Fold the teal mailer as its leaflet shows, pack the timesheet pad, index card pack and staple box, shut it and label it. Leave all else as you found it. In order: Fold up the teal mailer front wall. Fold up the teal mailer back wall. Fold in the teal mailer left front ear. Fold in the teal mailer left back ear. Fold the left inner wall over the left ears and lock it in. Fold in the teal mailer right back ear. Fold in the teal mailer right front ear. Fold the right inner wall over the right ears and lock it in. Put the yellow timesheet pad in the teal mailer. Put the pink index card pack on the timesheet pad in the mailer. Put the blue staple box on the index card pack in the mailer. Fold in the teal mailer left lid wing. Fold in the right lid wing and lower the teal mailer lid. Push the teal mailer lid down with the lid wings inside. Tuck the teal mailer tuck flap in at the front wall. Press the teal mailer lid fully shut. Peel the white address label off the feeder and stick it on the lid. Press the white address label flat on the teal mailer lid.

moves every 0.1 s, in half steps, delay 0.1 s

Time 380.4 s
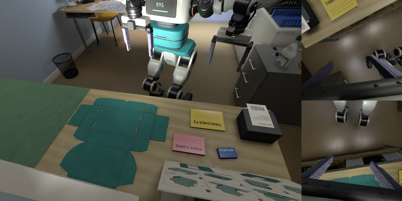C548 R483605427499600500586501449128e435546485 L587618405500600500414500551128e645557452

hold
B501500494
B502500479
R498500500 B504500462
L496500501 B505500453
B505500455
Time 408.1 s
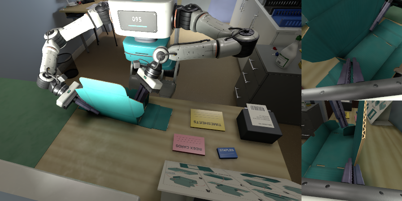C548 R432644360576561478469504405002e366590448 L479633360452583471446498584010e588572382

L583482532530504499540
L587484535532504499540
L589484535532504499540
L589484535532504499540
L589484535534506499539
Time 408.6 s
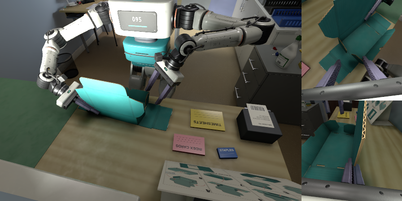C548 R432644360576561478469504405002e366590448 L502627369452587496449475582096e607572399

L587484535532506499500
L558490524522504498500
L521498508
L504502500
hold
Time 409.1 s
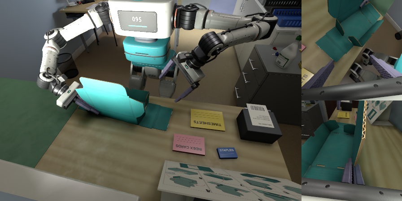C548 R432644360576561478469504405002e366590448 L517625375452587515451460578125e612572406

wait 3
L500502498
hold
hold
R498500500497500492500 L502522496500502500500
R494496501494500483500 L505544492500504500500
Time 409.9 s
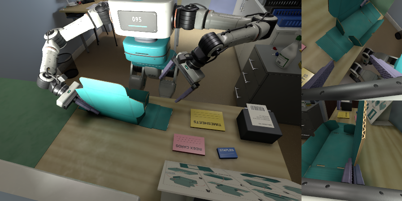C548 R432644360576561478469504405002e366591449 L517625375452587515451460578125e612573406

R492494501492500479500 L505550490500504500500
R492498501492500479500 L501546492498504500500
R494502499493500487500 L476536504
L452522513500500500500
R500514498500500504500e502508500 L458510514e482496476
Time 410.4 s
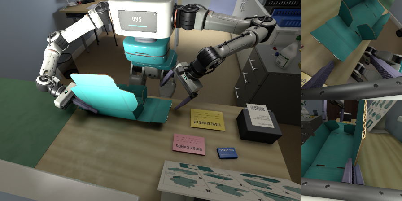C548 R431641361584549475470503405003e366595451 L514637375453587516454460579125e609575402

R502516498503500512500e499486492 L477502508
R504516498504500517500 L483498504
R504512496505500515500 L481496506
R504508498503500510500 L471486509498500496500
R504504498501500506500 L461478512495502487500
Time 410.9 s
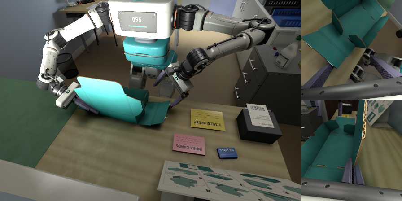C548 R432644360577560478469504405002e366591448 L508637377453587516453461579125e606574398

L456482514491502473500
L458492514488502461500
R502504498498500502500 L461500512485500452500e376452415
L465504511481500448500e351444425
L467508511481502446500e335448441
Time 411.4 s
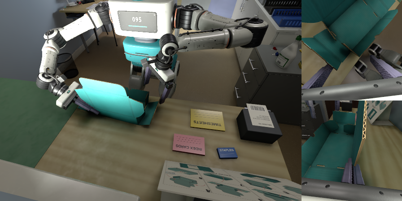C548 R432644360576561478469504405003e367590448 L497634380486599505444488582125e577563377

L473514509481502446500
L475516508481502446500
R502504500 L473516505483498452500
L466508497484478476500
L459500488486462501500
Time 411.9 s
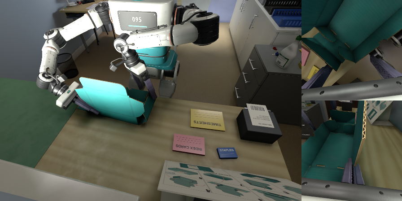C548 R432644360576561478469503405003e366590448 L490637382535593488445531578125e536557373

L455494489489464509500
L448490497493474509500
L445490507497488508500
L446494513499496508500e465494511
L448506515501500510500
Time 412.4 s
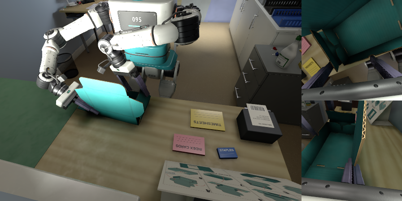C548 R432644360576561477469503405003e366590448 L477635382533594489427533560124e526556376

L452518515505504513497
L468528515510516519500
L488532515516534522500
L514526517520562518500
L530518519523586512500e570516483
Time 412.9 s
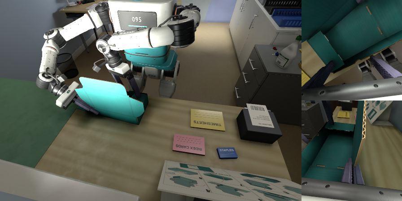C548 R432644360576561478469503405003e366590448 L470640386518598492436518575122e531561373

L541516508521596510481
L547518495517600508472
L549518491514600505500
L548518487512600505492e572514499
L540518478508600505500
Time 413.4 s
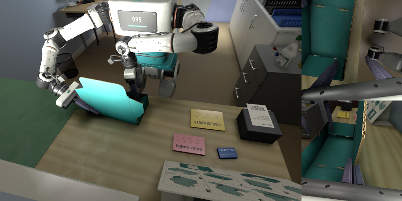C548 R432644360576561477469503405002e366590448 L481643387506600496521503598085e551565371

L533518469502600504492
L529518467498598502500
L525514466498598502486
L513510465498598498500e526500505
L504508464494598495487e504492502
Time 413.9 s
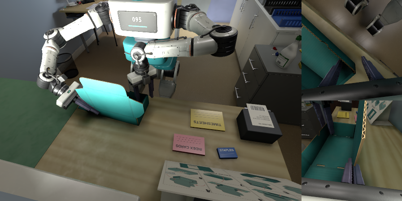C548 R432644360576561477469503405002e366590448 L488647379498600495592504539063e563568373

L498506464493598493500
L497504468494592495460
L498502478496556498460
L501500490498518498471
hold
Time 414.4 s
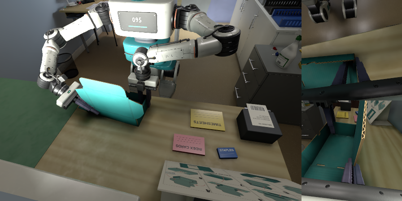C548 R432644360575561476468503405003e366590448 L488648371497600492595501467015e564568373

hold
hold
hold
hold
L496502498500498502497
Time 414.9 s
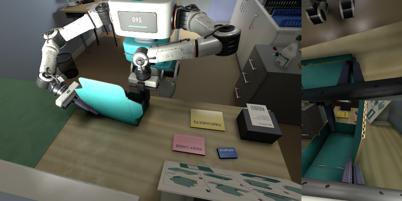C548 R431644360575561476468503405003e366590448 L489648371498600492594499467008e564568373

L500506498
L500514498
L500526498
L500536498500498500505
L500546498
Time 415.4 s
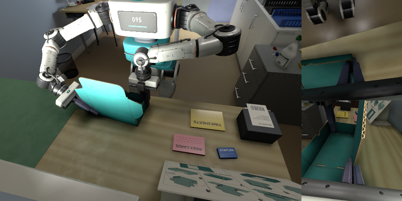C548 R431644360575561476468502405003e366590449 L489648371497600493594500467009e564568373

hold
L502540500
L502538500
hold
hold
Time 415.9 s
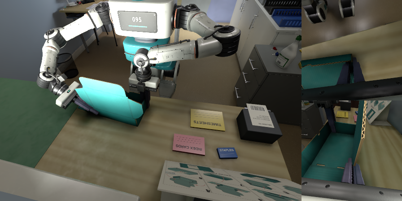C548 R431644360575561476468502405003e366590449 L488650371497600491594500467009e564569373

hold
hold
R508504503504496500518 L502532500502498500490
R502500504 L502528500
R477478512
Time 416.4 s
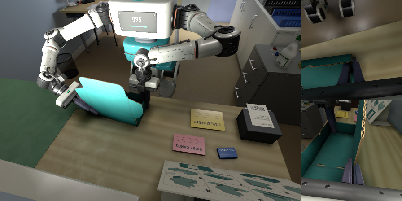C548 R431644360575561476468502405009e366590449 L488650371497600491594500466009e564569373

R444452517
R428442517
R430446515502502502492
R443468504505516509500
R459492492508528519487
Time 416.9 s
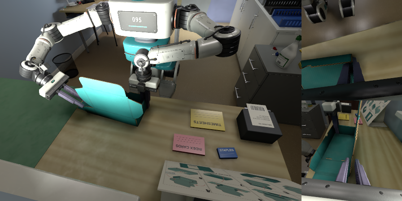C548 R415631365572564474464503407021e361584457 L488650371497600491594500466009e564569373

R472508483510536523500
R482518478510538523494e493464513
R496538476508530519500e500476496
R510554477505520513500e506496484
R522564484503512506500e508514483
